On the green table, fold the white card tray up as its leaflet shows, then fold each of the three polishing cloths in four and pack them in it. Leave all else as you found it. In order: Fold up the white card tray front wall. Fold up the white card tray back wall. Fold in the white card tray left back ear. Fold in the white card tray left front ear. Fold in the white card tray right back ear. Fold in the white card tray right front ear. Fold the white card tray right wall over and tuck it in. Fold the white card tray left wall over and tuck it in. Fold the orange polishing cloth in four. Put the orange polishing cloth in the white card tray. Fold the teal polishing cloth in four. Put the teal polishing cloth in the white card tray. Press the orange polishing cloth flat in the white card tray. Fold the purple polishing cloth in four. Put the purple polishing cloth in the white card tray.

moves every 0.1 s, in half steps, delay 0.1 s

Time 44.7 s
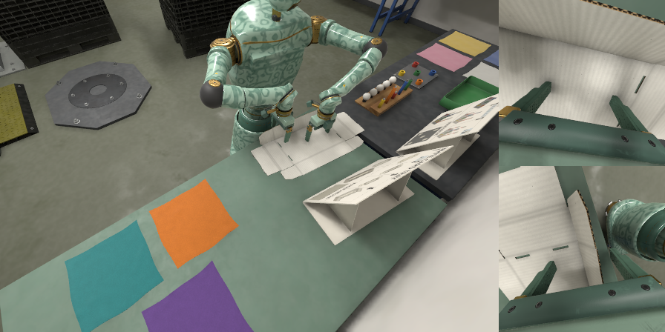C555 R538696431500600500452500588100e471624409 L583703434500600499589500546110e632624482

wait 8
R506496487500500500470
R511490476500500500460
R510486479500500500460
R509486485500500500476
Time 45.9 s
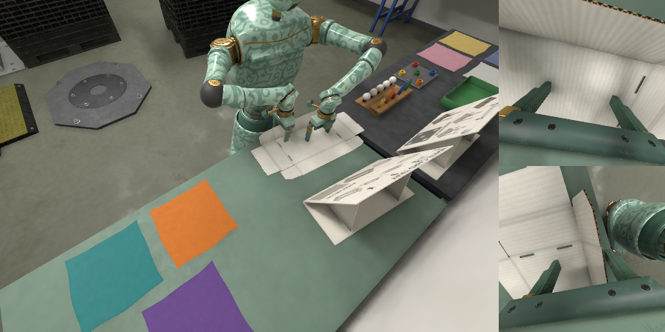C555 R539695428500600500452500588068e471624409 L583703434500600499589500546110e632624482

R509486485
R510488482
R513494475
R515502471
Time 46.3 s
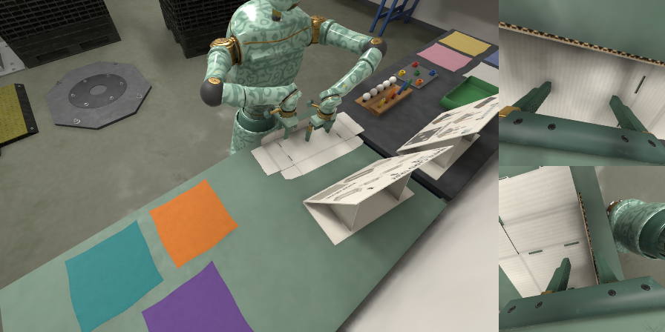C555 R540692425500600500452500588044e471622409 L583703434500600499589500546110e632624482

R516508469
R514512470
R513516473
R513520475
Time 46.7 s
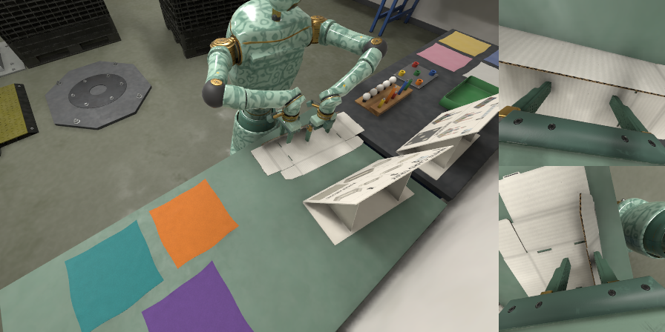C555 R543694420500600500452499588044e473624409 L583703434500600499589500546110e632624482

R510522479
R507522481
R507524481
R507528481
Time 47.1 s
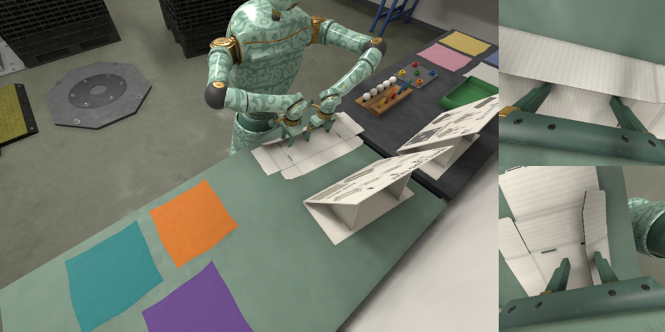C555 R545696417499600501452499588046e475626409 L583703434500600499589500546110e632624482

R505528482
R506528484 L500530507
hold
hold
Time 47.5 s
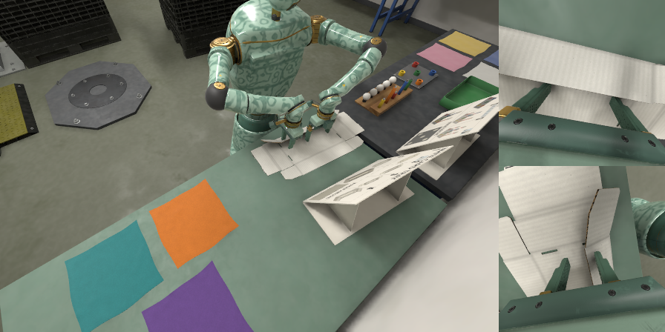C555 R545697416499600502452497587046e475627409 L583703434500600498589500546110e632624482

hold
hold
hold
hold
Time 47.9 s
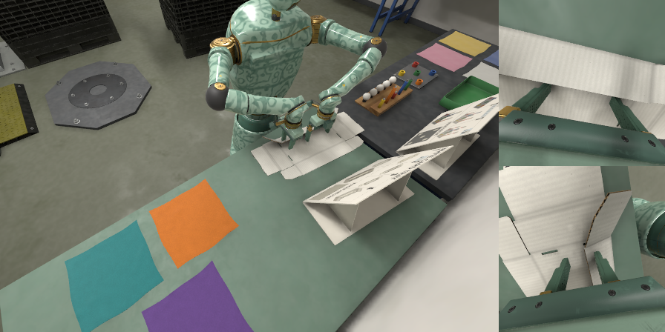C555 R545698416499600502452497587046e476627408 L583703434500600498589500546110e632625482

hold
hold
hold
hold
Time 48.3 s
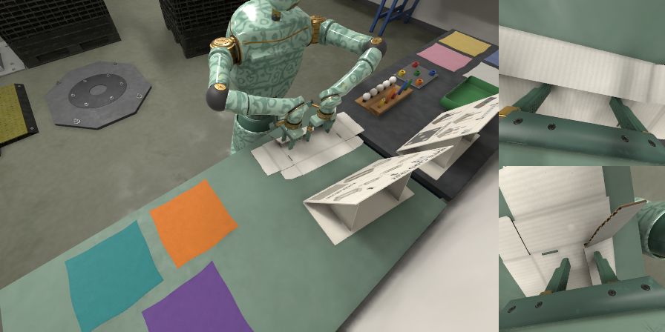C555 R545699416499600502452498588045e476628408 L583703434500600499589500546110e632624482

hold
hold
hold
hold
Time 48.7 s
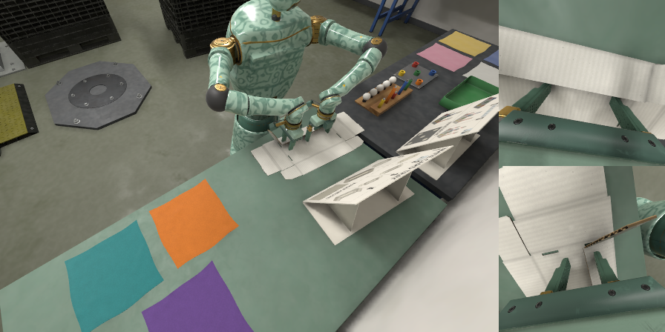C555 R545699416499600501452499588045e476628408 L583703434500600499589500546110e632624482

R501504494
R501498497
R498490501
R495484508
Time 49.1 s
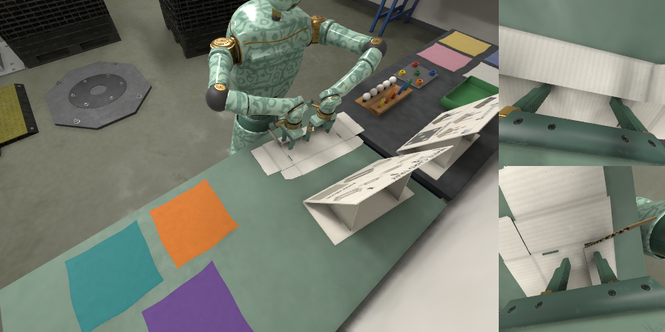C555 R545698416499600501452499588044e475628408 L583703434500600499589500546110e632624482

R492480514
R488480519
R486484526
R485488529
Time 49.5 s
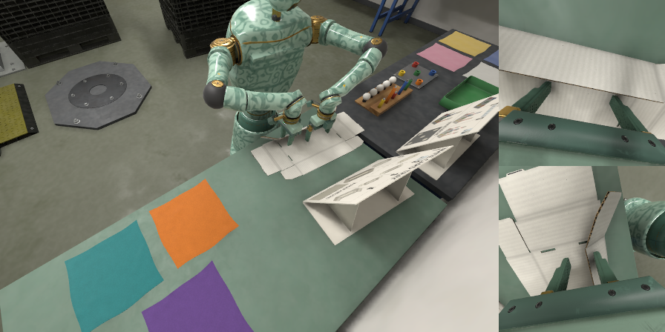C555 R544694419500600500452500588044e473624409 L583703434500600499589500546110e632624482

R484496531
R484504531
R485512529
R487518525
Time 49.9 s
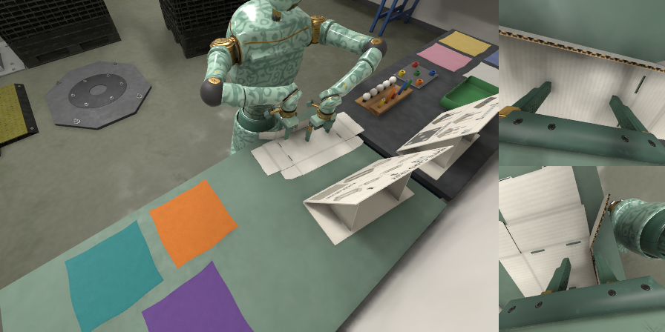C555 R540692426500600499452501588044e471622409 L583703434500600499589500546110e632624482

R491518520
R495516515 L500528507
R497510507
hold
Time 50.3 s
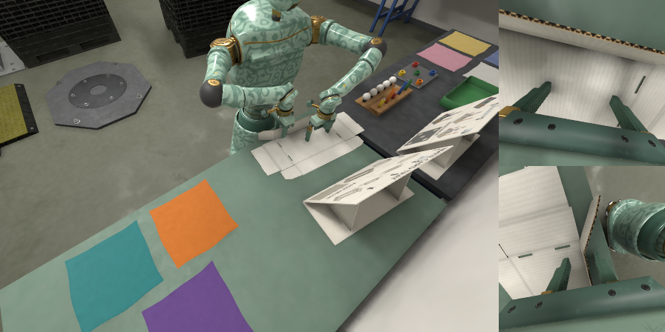C555 R538696430500600499452501588044e471624409 L583703434500600499589500546110e632624482

R500502500
hold
R502502499500500500476
R502502496
R504504495500500500462
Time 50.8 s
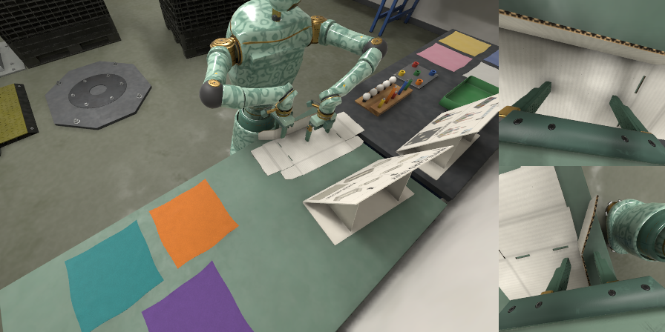C555 R538696431500600500452500588038e471624409 L583703434500600499589500546110e632624482

R502502496 L500524507
L502520506
R501502497 L500510507
L500500507
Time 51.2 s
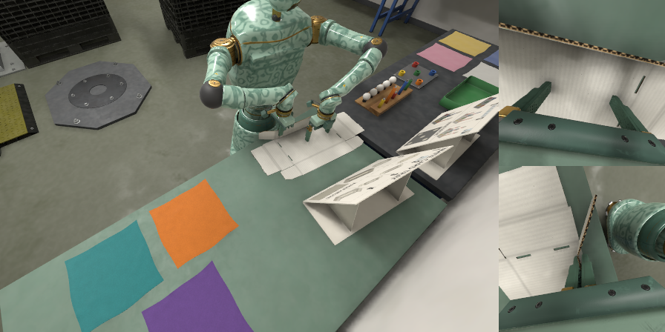C555 R538696430500600500452500588002e471624409 L583703434500600499589500546110e632624482

R501502497 L500488507
L499476503
L500480500
hold
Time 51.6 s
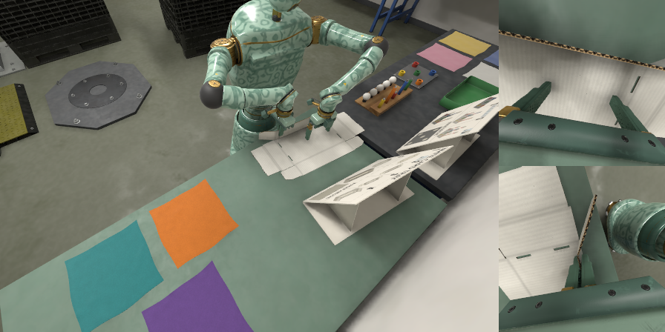C555 R538696430500600500452500588002e471624409 L583701435500600500589500545110e632622482

hold
hold
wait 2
L500502500
hold
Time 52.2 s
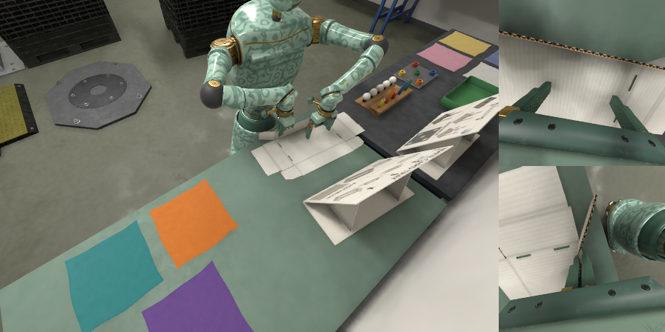C555 R538696430500600499452501588002e471624409 L583700435500600500589500545110e632622482

L498502501
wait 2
L500500500
L503496501500502500500
R501500502 L508492502500506500500
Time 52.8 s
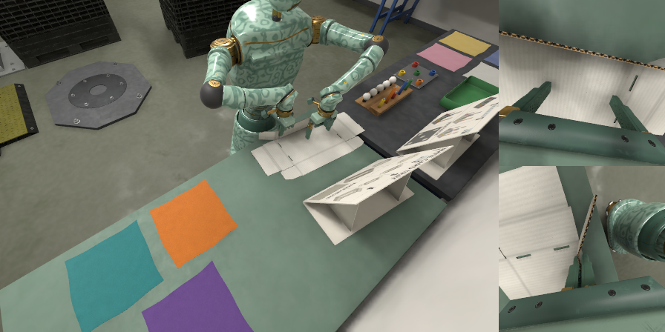C555 R538696430500600499452500588002e471624409 L583700435500600500589500545110e632622482

R502500503 L517486504500510500497
R506498506 L522480505500516500500
R507498507 L526476507500520500495
R507498507501498502500 L530474510500522500500
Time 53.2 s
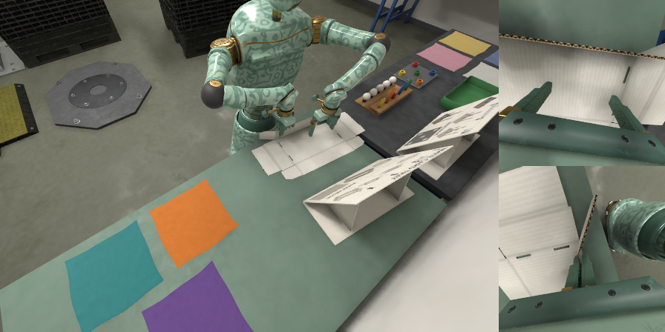C555 R539696430500600499452501588002e471624409 L587697436500600500593500536104e635621485

R508498509 L533472507500522500497
R508500509 L532472506500522500500
R508500509500498500500 L530478507501524502500
R506500510 L529484505502524503500
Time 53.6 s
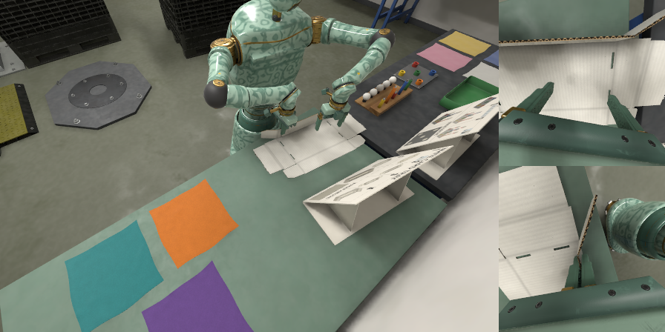C555 R541696432500600500451500587002e474624409 L594691437500600499598500520101e639619490

R508500509 L527492504503522505495
R508500509500498500500 L525498503504520507500
R508498509 L524500501504522507500
R508498509 L524502501504522507500
